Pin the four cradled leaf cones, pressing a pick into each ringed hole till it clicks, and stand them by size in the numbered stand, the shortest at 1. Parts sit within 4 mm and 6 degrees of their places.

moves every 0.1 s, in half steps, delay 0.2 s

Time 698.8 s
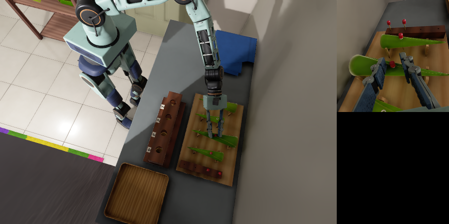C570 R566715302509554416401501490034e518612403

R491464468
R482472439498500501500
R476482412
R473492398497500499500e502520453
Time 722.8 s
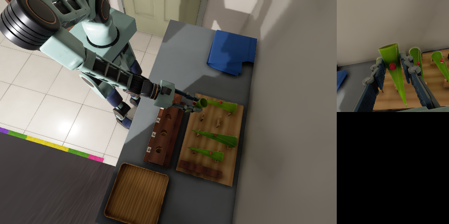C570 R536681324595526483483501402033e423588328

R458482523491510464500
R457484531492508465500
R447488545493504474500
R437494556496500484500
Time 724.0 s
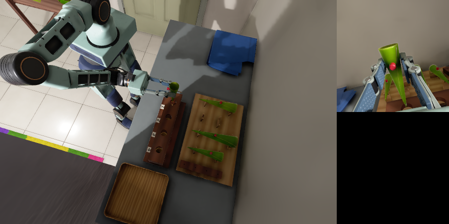C570 R511678338596489473473501404033e403616321

R507572496
R502580499
R501578502
R500572500
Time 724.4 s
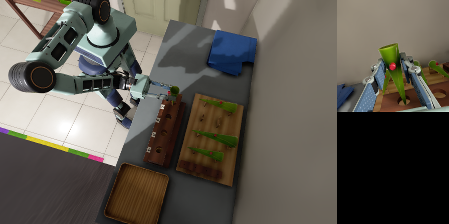C570 R512689338596489474474501404033e406631318

R500552500
R500532500
R500516500
hold
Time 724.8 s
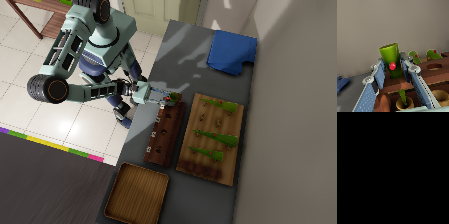C570 R512703338596488474474501404033e408642317

hold
R500500500500500500500
hold
hold
hold
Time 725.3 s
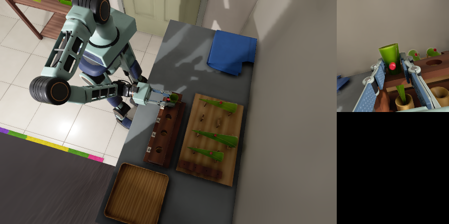C570 R512704338596488474474501404033e408642317

R500500500500500500529
hold
hold
hold
hold
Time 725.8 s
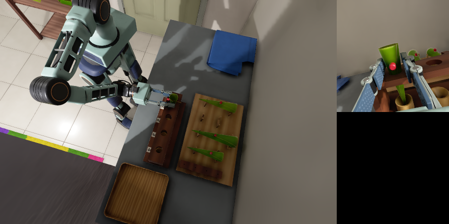C570 R512704338596488474474501404043e408642317

hold
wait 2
R496492500501500502500
R486474503
R486450503501500502500
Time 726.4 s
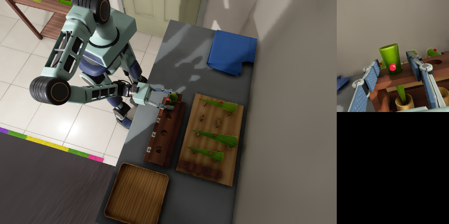C570 R512704338596488474474501404062e408642317

R502424499
R524408494
R545412486
R555428479500500504500
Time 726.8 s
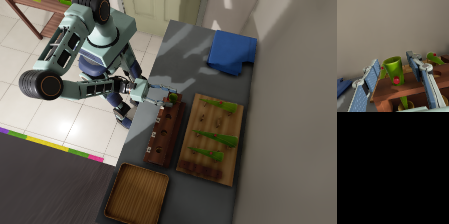C570 R511693338596490474474501404062e406631318

R556452469504500516500
R551476460507500526500e537390525
R546494456509500532500e538390536
R540506453510502535500e541396541
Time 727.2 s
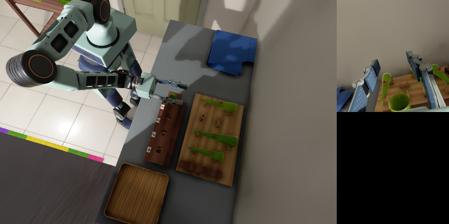C570 R522678333596496474474501404063e412610320

R537512452510502535500
R535518451510500535500
R532522450510500535500
R530522451509502536500
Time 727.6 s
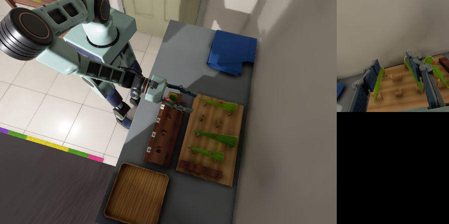C570 R531678323594522474473501404062e421588328

R529524454509502536500
R528528452510500535500
R526530451510500535500
R526530451510502538500
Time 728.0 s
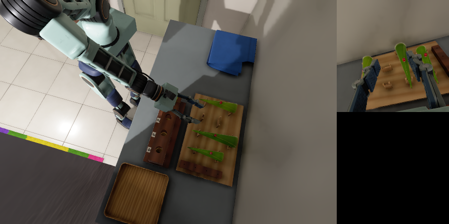C570 R538683313585547476473501404062e430576336

R528530455510502538500
R528530455509500536500
R524530452509500536500e540538478
R523532455510502535500e544548471
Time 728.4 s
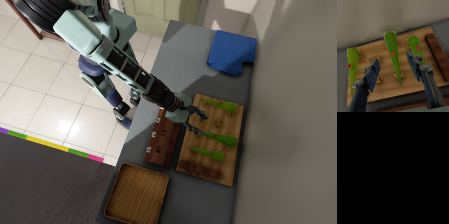C570 R545690301566572481472501404063e442578335

R524532452509502536500e556554473
R526532456509500536500e571558479
R526534456509500536500e581568485
R526532456510502534500e589576492
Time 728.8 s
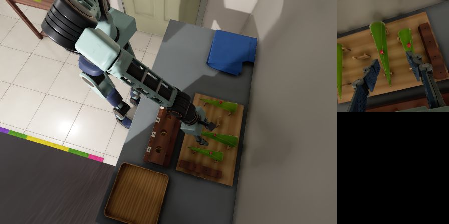C570 R550696292547587487472500404062e449587330

R525532459509502532500
R524530461507500528500
R523530464503500521500
R523526467501502513500
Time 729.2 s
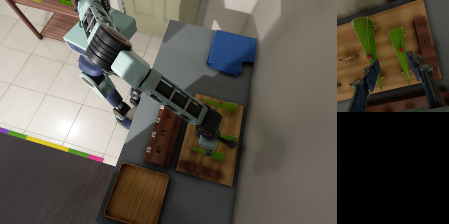C570 R556704282521598495472501404063e473609329

R513514479499502507500
R504504491
hold
hold
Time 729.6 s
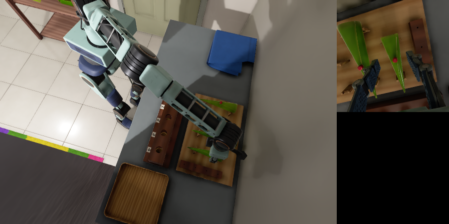C570 R560709277511599497471500404063e483622332

hold
hold
R499518498
R499538498
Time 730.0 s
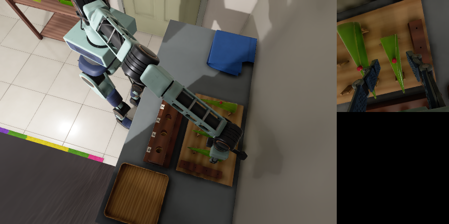C570 R560709277511599496471500404063e483622332

R500552500
R501554502
R500546500
R502532499
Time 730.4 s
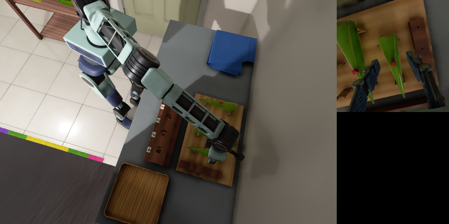C570 R560717277511599496471500404063e484628331

R502514499
R500504500
hold
hold
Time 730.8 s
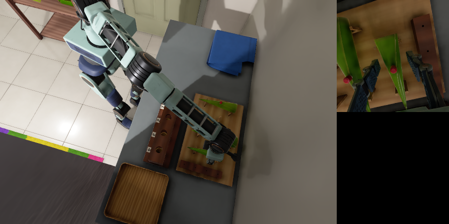C570 R560723277511599496471500404062e485631332

R500500500500500500471
hold
hold
hold
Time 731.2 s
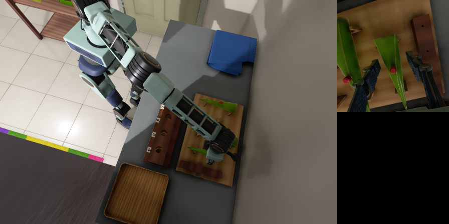C570 R560723277511599496471499404054e485631332

hold
hold
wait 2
R500478500
R498456501499500498500
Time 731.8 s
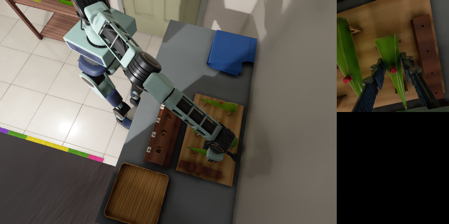C570 R560723277511599496471500404035e485631332

R496432505499500494500
R491422512498500488500
R487428518495500478500
R482444526492500473500
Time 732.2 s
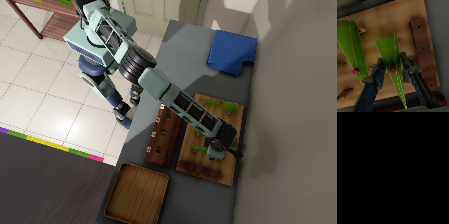C570 R559710278516599495471499404035e477617329

R477452533491500468500e405400498
R476452539491498464500e403408506
R470454542490498462500e406422511
R468458541491498464500e412436515
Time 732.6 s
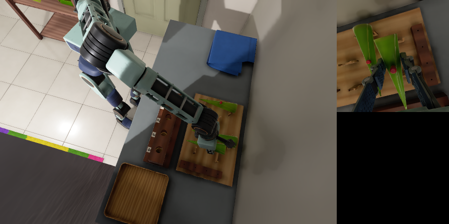C570 R555698284539591487471499404035e457594328

R465460540493498463500
R461460537493498463500
R459464537491500464500
R456466536490500462500
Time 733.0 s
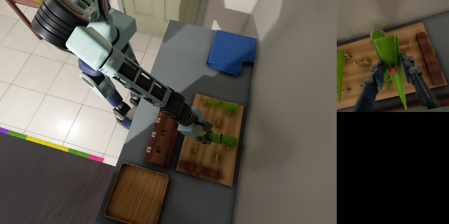C570 R548690292560578482472500404035e443584331

R456468536490498462500
R451468532490498462500e421510498
R451470532490498462500e419522490
R451472532490498462500e416536485
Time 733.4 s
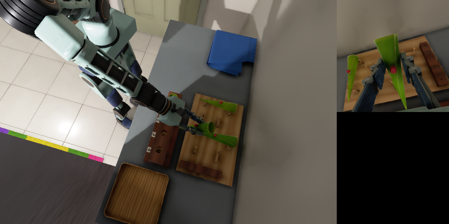C570 R538682299579556477472500404035e428577335

R449474531490498462500e415550483
R449476531490498462500e414562481
R447482532489500463500e416576480
R444486531488500461500
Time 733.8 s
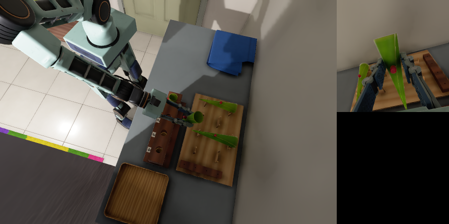C570 R526676306592530474473501404035e411583333

R444494531490498462500
R445502533490498462500
R449512531491498468500
R454518528494498481500
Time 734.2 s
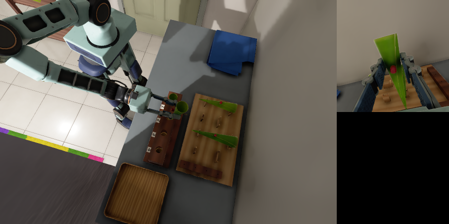C570 R512673315596498473473501404035e390606329

R470516517497500490500
R489508509
R500504500
hold
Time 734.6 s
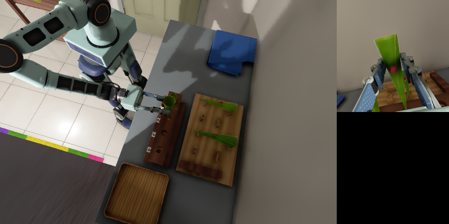C570 R505676319595487473473501404035e384616330

hold
hold
R504526500
R508552498
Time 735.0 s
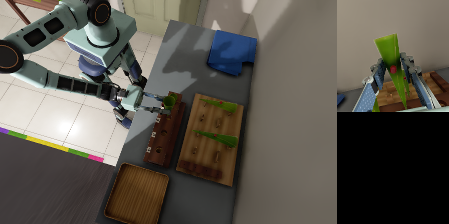C570 R506676319596488473473501404035e384616330

R506572499e506570483
R502580499e508578486
R500580500e508574489
R500572500
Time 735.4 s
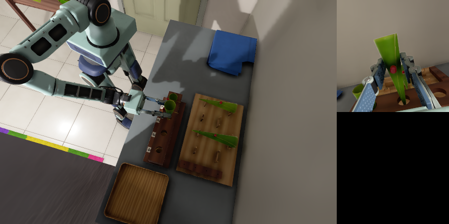C570 R507688318596487473473501404035e386626327

R500552500
R500530500
R500514500
hold
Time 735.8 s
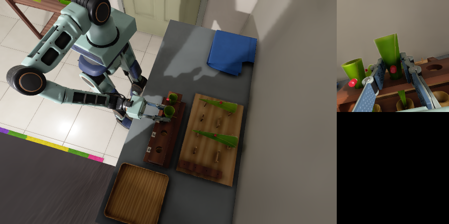C570 R507702318596487473473501404035e388640325

hold
R500500500500500500500
hold
hold
hold
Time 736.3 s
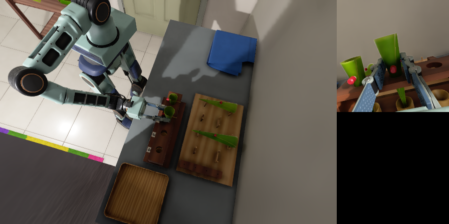C570 R507702319595487473473501404035e388641325

R500500500500500500527
hold
hold
hold
hold
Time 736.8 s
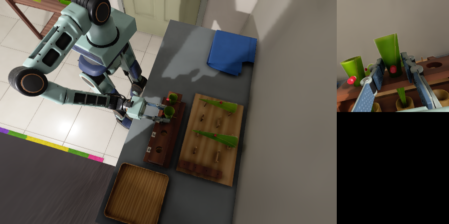C570 R507702318595487473473501404045e388641325

hold
R492498502501500502500
R468492509
R444476510
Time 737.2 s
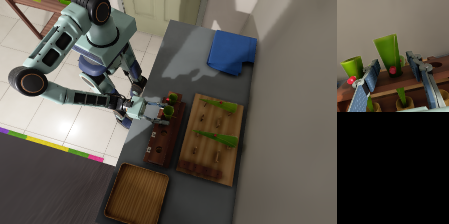C570 R507702318595487473473501404062e388641325

R428452501
R430434486500498504500
R454418466504498516500
R482412451507500526500
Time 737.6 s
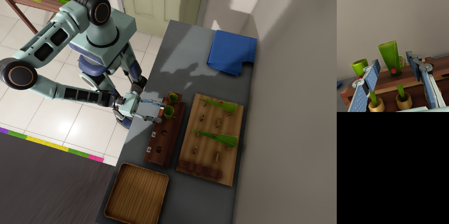C570 R496697320596488473473501404062e382632329

R505414442509500532500
R526420444510500534500
R553436459510500534500
R575456479510502534500e591392548
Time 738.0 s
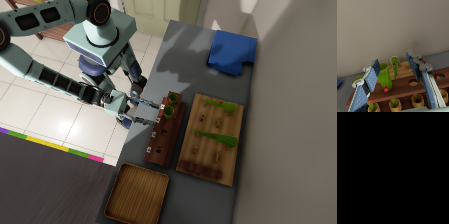C570 R490679310596507473473501404062e386594337

R591480502510502534500
R597500522509500536500
R601516533509500536500
R597524538509502536500
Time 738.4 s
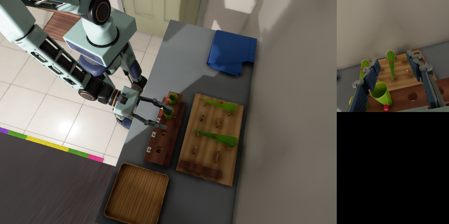C570 R505668305591533475473501404062e406569348

R593530544511502537500
R591532548511500537500
R589536549510500538500
R588538547510500538500
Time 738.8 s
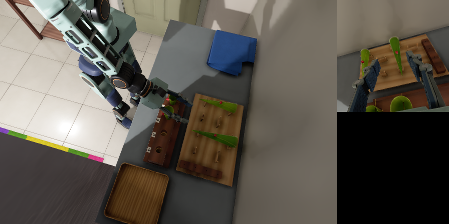C570 R527673313578559478472501404062e428560353

R587540550510500538500
R583540550510500538500
R584542547511500537500
R584548547511500537500
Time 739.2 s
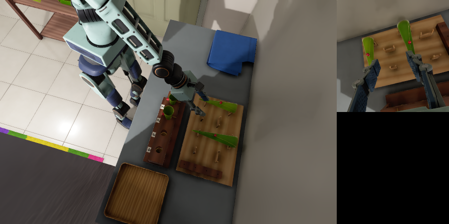C570 R549683325555582484472500404062e455563355

R583552546510500538500e612568492
R577556544509500536500
R574564543508500535500
R560568533507502528500
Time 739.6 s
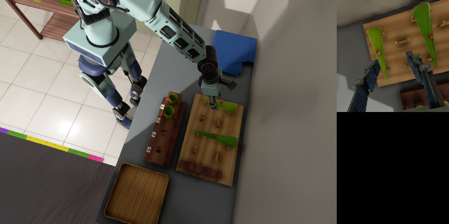C570 R567693335530595492472501404062e478578352

R539562522504502516500
R519546510501500506500
R505520502
R502504499
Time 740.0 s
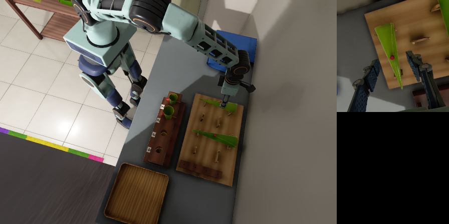C570 R578706342512599496471500404062e492593353

hold
hold
hold
R500518500
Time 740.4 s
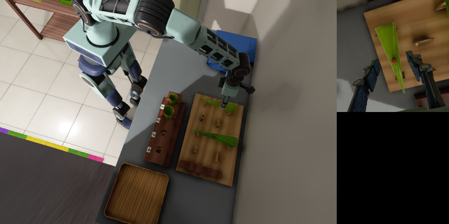C570 R578709342512599496471500404062e494595353

R500538500
R502552499
R502554499
R500544500
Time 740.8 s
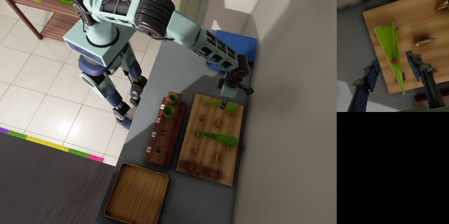C570 R578713342512599496472500404062e495597352

R498530501
R498516501
hold
hold
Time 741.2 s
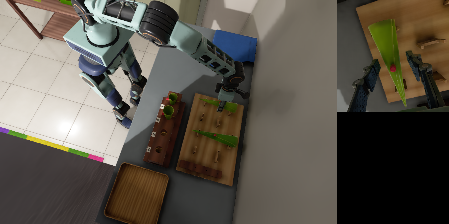C570 R578722342512599496471500404062e497603352

R500498500500500500472
hold
hold
hold
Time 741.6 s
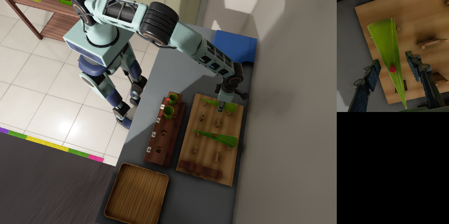C570 R578723342512599496471500404055e498603352

hold
hold
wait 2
R500480500
R500454500
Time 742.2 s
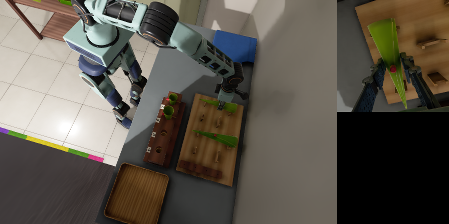C570 R578723342512599496471500404035e498603352

R500424500499500494500
R500408500496500489500
R498402497493496479500
R496406493492492470500e433410512
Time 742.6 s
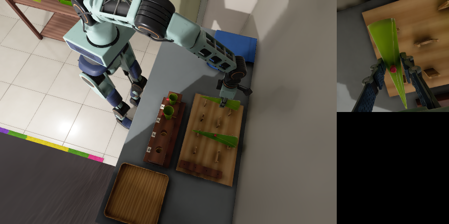C570 R578711342515599495471500404035e494597352

R489412488492490465500
R482418485492488465500
R473428476495486466500
R463442466495484466500
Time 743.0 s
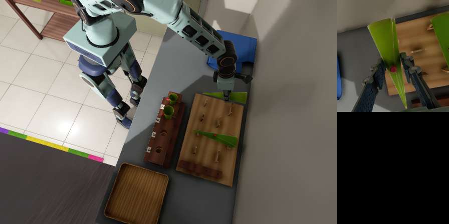C570 R577690340537592491477500403035e481578354

R448472456495484466500
R439500452497486465500
R433512450498488464500
R429510450499490462500
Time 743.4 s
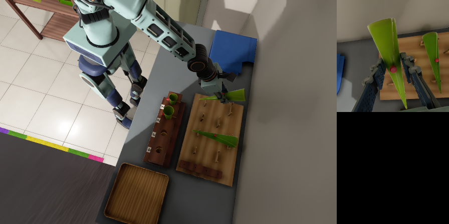C570 R567681332561579493488500401035e461569350

R424500453499496462500
R421492457499500462500e379552446
R424486462497504463500e384552459
R423484460497508463500e393552472
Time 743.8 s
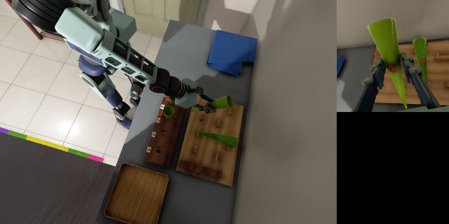C570 R551682322581559495494500400035e438576336

R425482464496512463500e403550483
R424480467496514463500
R425478468496514463500
R424478467494514464500
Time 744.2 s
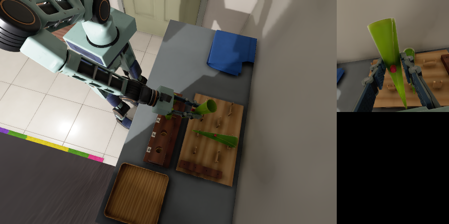C570 R534678314593534488487500401035e414586330

R424480467492514465500
R422484466492512465500
R416490464492508465500
R416500464493506467500e432578510
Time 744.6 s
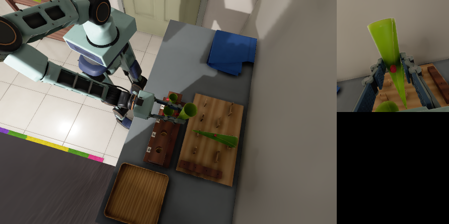C570 R517673307597508477477500403035e395598330

R436520471496502480500e454564507
R460532481498500492500
R481522490
hold
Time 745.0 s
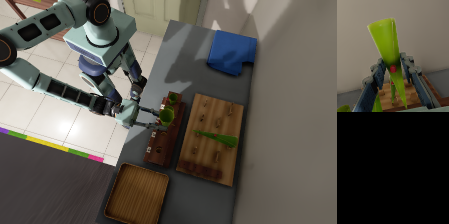C570 R501675300596488474474501404035e381614332

R500502500
hold
hold
hold
R505524497
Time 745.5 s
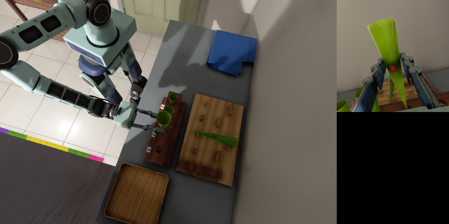C570 R500676300596488474474501404035e381615332

R509552495
R507572496
R502580499
R500578500
